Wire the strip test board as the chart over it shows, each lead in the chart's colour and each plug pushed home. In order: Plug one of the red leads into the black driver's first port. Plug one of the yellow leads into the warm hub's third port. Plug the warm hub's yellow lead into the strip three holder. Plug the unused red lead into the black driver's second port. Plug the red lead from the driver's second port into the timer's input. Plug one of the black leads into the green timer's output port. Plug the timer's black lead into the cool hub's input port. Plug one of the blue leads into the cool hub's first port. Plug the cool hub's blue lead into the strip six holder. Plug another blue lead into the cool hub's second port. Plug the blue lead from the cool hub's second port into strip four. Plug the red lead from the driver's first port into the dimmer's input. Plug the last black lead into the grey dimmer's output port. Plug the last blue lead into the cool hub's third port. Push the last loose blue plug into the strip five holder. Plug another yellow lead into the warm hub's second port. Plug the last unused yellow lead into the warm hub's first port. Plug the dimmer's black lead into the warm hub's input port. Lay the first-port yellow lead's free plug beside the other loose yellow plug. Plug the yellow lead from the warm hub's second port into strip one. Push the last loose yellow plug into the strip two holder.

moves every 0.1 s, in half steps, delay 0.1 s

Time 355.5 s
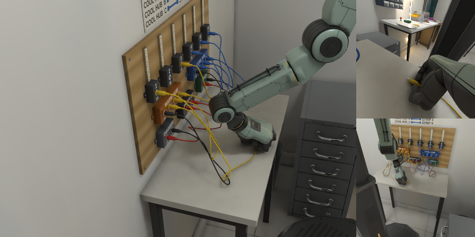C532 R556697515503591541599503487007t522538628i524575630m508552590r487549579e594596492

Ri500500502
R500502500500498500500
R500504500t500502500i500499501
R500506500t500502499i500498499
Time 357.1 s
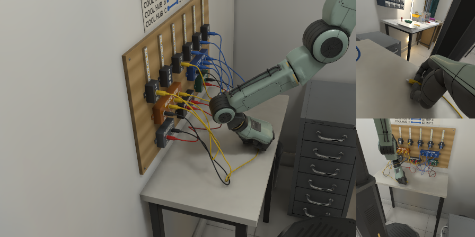C532 R556696515502591541599503488000t522544628i526568630m508552577r487550569e594596492

R500470500t503511495i501490495m500501498r500501498
R500474500t503509496i501492496m500501498r500501498
R500480500t503511495i502490495m500501499r500501499
Rt503510495i501491495
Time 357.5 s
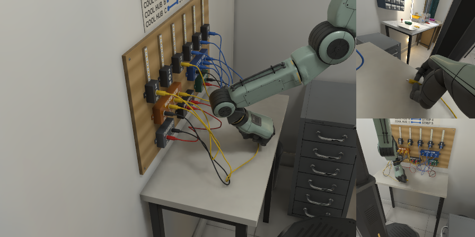C532 R556691515502591541599503488000t522544628i526568630m508554575r486552567e599598492

Rt502508496i500493496
R502500502i501493496m500500501r500500501
hold
hold
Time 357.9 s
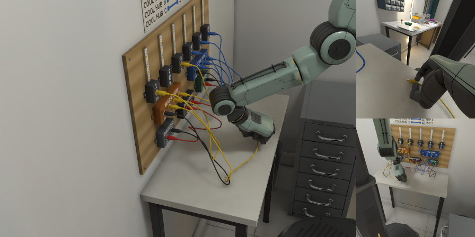C532 R556690515502591541599503488000t523544628i524569630m508554575r486552566e600598492

R500500500
hold
R500492500502504504500
R500484498507508507500
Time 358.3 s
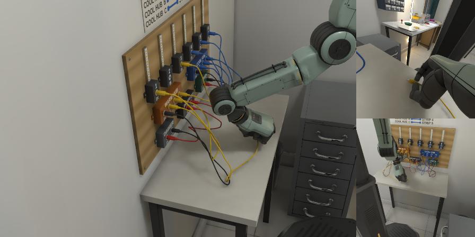C532 R556690515502591541599503488000t523544628i525569630m508554575r486552567e600598492

R502474496511518513500
R501466494514528519500
R501460490516540522500i501492495
R499458486517550528500t502511495i501490494
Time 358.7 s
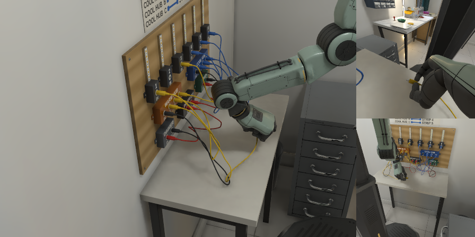C532 R556684515499588548596514476000t523544628i525569630m508554575r486552567e605599492

R494456484515560533500t502513494i502488493
R490452483513568533500t503515493i503486492
R486452481511576533500t503517491i503484490
R482452480510582535500t503518490i503482489
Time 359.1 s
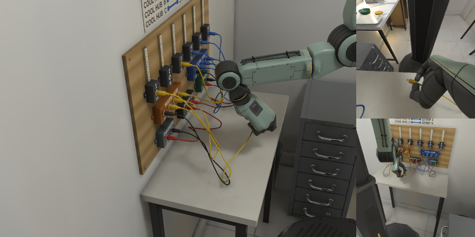C532 R555673511503582558570539441000t523544628i525569630m508554575r486552567e613600493

R480452480508584535500i502482488
R478452480505582534500
R478452482505582530500
R476452482503582530500
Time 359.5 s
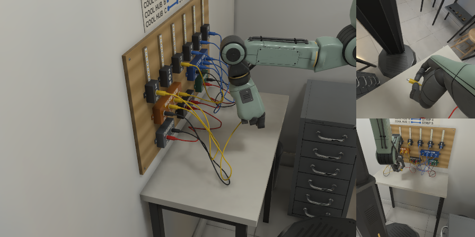C532 R552662507518581556511555417000t522545628i524569630m508554575r486552567e618601493

R476454484501582530500
R474456484501580528500
R474458484500578524500
R473458487498578524500
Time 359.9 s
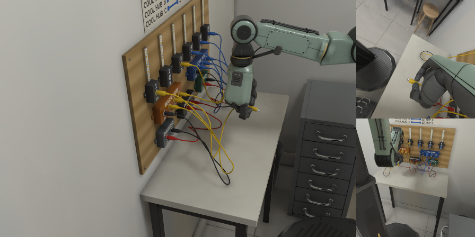C532 R547652502531586541449551431000t523545628i524569630m508554575r486552567e625601493

R473460489498576524500
R473462489496574522500
R473462489494572521500
R473466491494570519500
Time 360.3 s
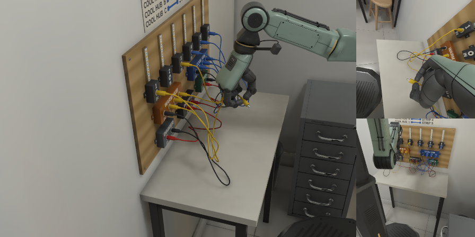C532 R541643499533592520411538473000t523545628i524569630m508554575r486552567e629601492

R471468493494570519500
R471470495492570519500
R467472495490570517500
R465474495490570517500
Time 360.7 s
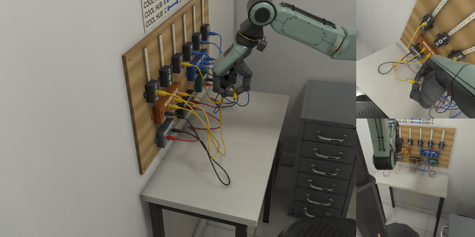C532 R534636496524597498406524522000t523545628i524569630m508554575r486552567e631601493

R464474498487570515500
R462478500485570514500
R460482500485572514500
R458484500483574512500
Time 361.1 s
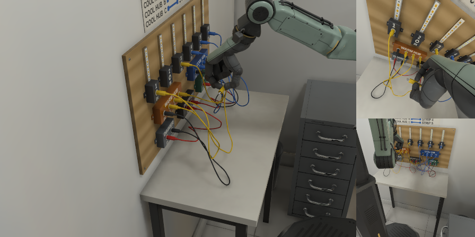C532 R525631495507598480428519567000t523545628i524569630m508554575r486552567e626601493

R456486500483572510500
R452486503481574510500
R450488503479576508500
R450492505479572506500
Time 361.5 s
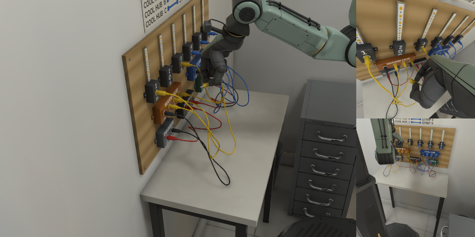C532 R514627495483594469473525593000t523545628i524569630m508554575r486552567e615601492

R453494509480568506500
R455494511482560506500
R459494512484548504500
R467496511488534501500
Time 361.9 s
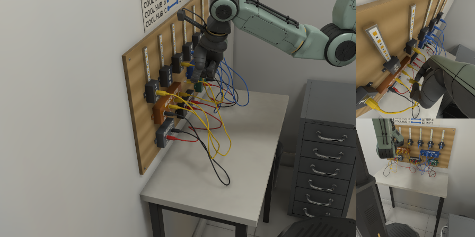C532 R503626496462587470520540590000t523545628i524569630m508554575r486552567e601598491

R477498510492522499500
R488498505496510498500
R496498502t503515492i503484489
Rt503511495i503488492m500500499r500500499
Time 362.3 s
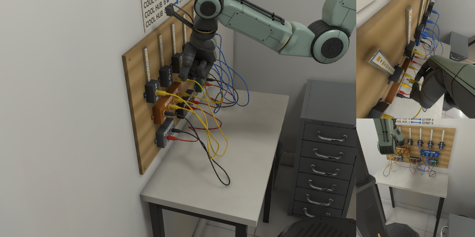C532 R497625498457585471536546581000t523545628i524569630m508554575r486552567e594596491

R500500500500500502500t502506497i501491494
R500500500
hold
Ri501492495m500500501r500500501
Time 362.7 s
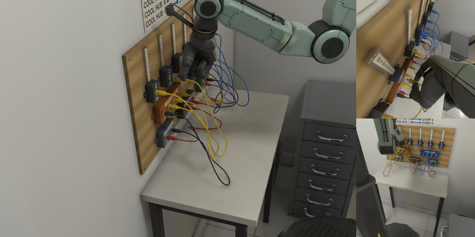C532 R497625498456585471536546581000t523544628i525568630m508554574r486552566e594596491

hold
hold
hold
R494498503500500502500
R490498503502500504500
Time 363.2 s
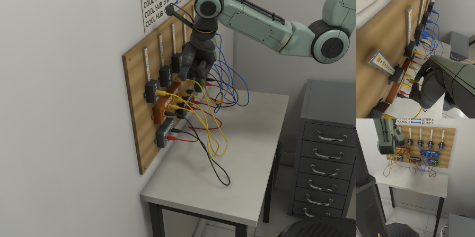C532 R497625498456585471536546581000t523544628i525568630m508554575r486552567e594596491

R490498503502500504500
R492498503502500504500
R490498505
R490500505
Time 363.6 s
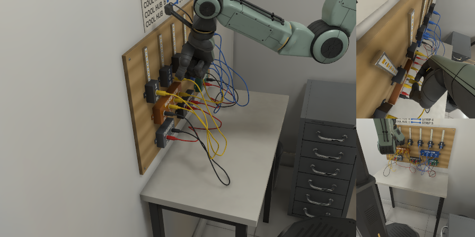C532 R495624499454584473534546582000t523544628i525568630m508554575r486552567e594596491

R488500505
R486500505
R486498505
R486498505t502509497i502490494
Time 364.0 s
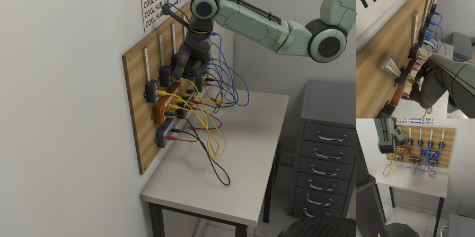C532 R493625500454584473534545582000t523544628i525568630m508554575r486552567e592595491

R484500506t502511495i502488492
R484500506t503513494i503486491
R484500506t504515493i504485490
R482498506t505517492i504483489
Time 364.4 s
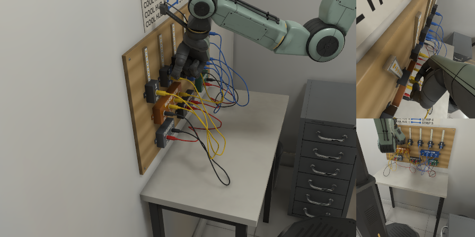C532 R491624501454584473534545582000t522544628i524569630m508554575r486552567e590595491

R480498506t505518491i504482488
R482500506
Rt505517491
hold
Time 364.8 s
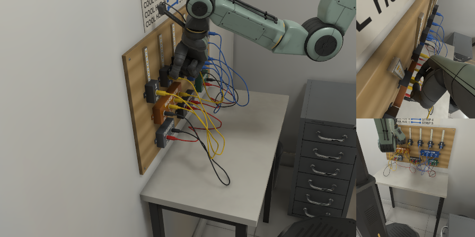C532 R490624501454584473535545582000t521545627i525569630m508554575r486552567e589595492

hold
R490500503t503509496i502490494
R494500501t500501500i500499500
Rt500499500i500501500
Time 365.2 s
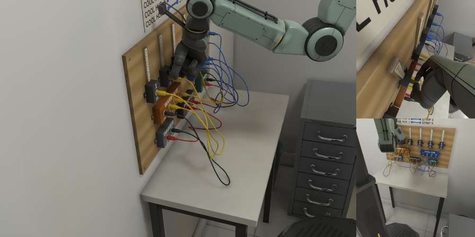C532 R490624501454584473534545582000t521545627i525569630m508554575r486552567e589595492

R494500501
Rt500499500i500501500
R502500500498498500500t500498500i500501500
R516494496498496502500t500495500i499504500
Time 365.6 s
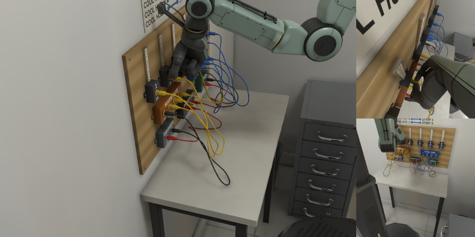C532 R489624501453584473534545582000t521543628i524571630m508554575r486552567e589595492

R533488493498492504500i499504500
R553488491496486504500m500499503r500499503
R569492491494482505500t501499501i500501500m500499507r500499506
R584498492492480505500t501499501m500500507r500499506
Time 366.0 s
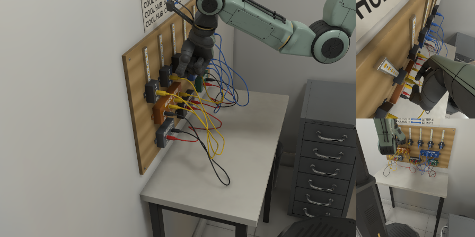C532 R496622500453583468528548583006t521539627i524575630m508554576r487552568e597597492

R590504491490476505500m500500507r500499506
R592510491490476503500m500500506r500498505
R591514489492476503500m500499506r500498505
R585514489492478503500
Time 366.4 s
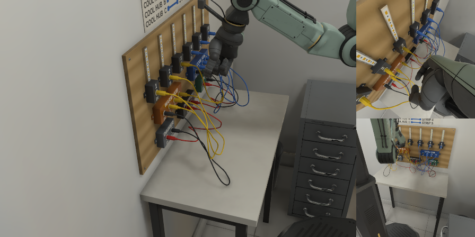C532 R516623497457579456512554584007t522538628i524575630m508553586r487550576e618601493

R577512490492482501500
R560510494494486501500r500500501
R542508496496490500500
R520504498
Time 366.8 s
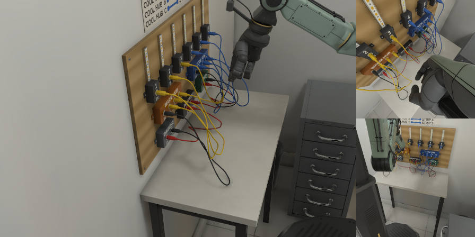C532 R533625495463575446499558582007t522538628i524575630m508552589r487549579e637601492

R506502499
hold
hold
hold
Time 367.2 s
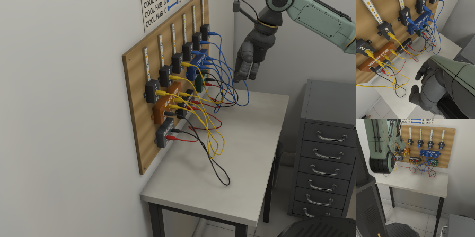C532 R536626494464575445497559581007t522538628i524575630m508552589r487549580e640600491

R500500500
hold
hold
hold
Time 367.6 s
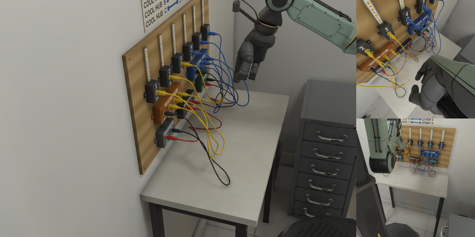C532 R536626494464575445497559581007t522538628i524575630m508552589r487549580e640600491

hold
hold
hold
hold
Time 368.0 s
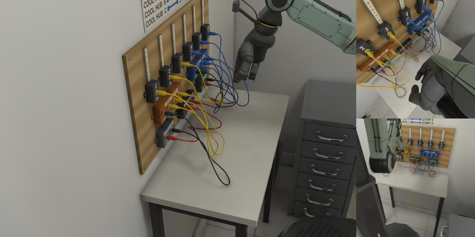C532 R536626494464575445497559581007t522538628i524575630m508552589r487549580e640600491

done
